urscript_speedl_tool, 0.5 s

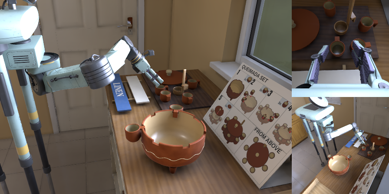R 59 522 1187, 65 75 13, 20 -1 -98, 62. Base. Camera 629, 0 47 88, 100 -1 0

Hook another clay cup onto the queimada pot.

speedl(in_tool([0.000, -0.017, 0.014, 0.01, 0.01, -0.02]), a=5)
rq_move(124)
set_base([0.000, 0.000, 0.000])
